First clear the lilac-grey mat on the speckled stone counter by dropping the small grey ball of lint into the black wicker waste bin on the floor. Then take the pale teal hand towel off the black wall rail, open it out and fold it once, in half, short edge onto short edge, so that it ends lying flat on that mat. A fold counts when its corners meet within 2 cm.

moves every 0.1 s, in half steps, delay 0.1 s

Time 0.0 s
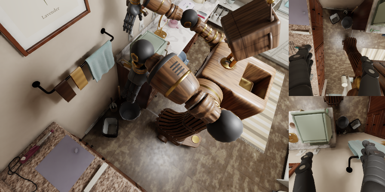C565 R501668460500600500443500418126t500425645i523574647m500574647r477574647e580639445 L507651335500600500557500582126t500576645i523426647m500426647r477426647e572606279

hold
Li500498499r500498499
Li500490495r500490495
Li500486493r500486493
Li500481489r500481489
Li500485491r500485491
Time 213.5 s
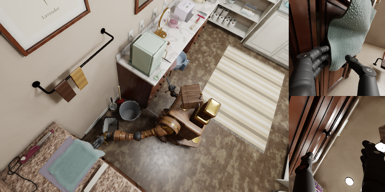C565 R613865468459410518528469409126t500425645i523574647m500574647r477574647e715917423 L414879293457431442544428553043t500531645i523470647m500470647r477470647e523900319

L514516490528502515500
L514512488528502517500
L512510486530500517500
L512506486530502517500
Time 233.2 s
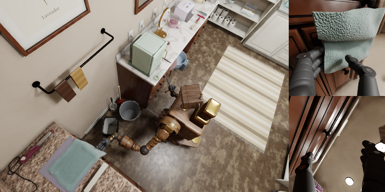C565 R613865468459410518528469409126t500425645i523574647m500574647r477574647e715917423 L426870285438450439518416551043t500531645i523470647m500470647r477470647e540899284

L500504500t500499500i500501500
L502510500t500494498i500503499m500503499r500503499
L502512500t500496500i500504500m500503500r500504500
L500510498t500494499i500503500m500503500r500503500
L500508498t500486496i500507499m500507499r500507499
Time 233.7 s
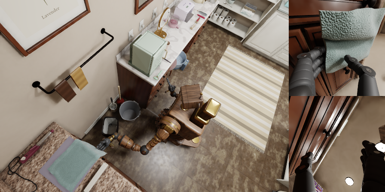C565 R613865468459410518528469409126t500425645i523574647m500574647r477574647e715917423 L426872285438450439518416551038t500528645i523473646m500472646r477472646e541900285

L502506500t500496500i500505500m500505500r500505500
L502506500t500497501i500504500m500504500r500504500
L500504500t500499502i500504501m500503501r500504501
L500504500t500497501i500504500m500504500r500504500
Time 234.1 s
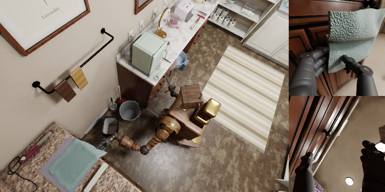C565 R613865468459410518528469409126t500425645i523574647m500574647r477574647e715917423 L426873285438450439518416551026t500521644i523478646m500478646r477478646e541901285

L500504500t500496500i500505500m500504500r500505500
L502506498t500495500i500505500m500505500r500505500
L502506498t500495500i500505500m500505500r500505500
L502506498t500496500i500505500m500505500r500505500
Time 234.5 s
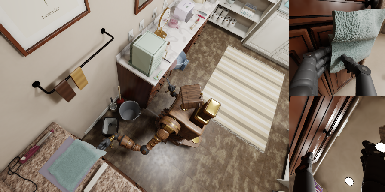C565 R613865468459410518528469409126t500425645i523574647m500574647r477574647e715917423 L426875285438450439518416551018t500518645i523483647m500482646r477483647e541901285

L500506500t500496500i500505500m500505500r500505500
Lm500505500r500504500
Lt500491496i500505498m500504498r500504498
Lt500481491i500510496m500509496r500510496
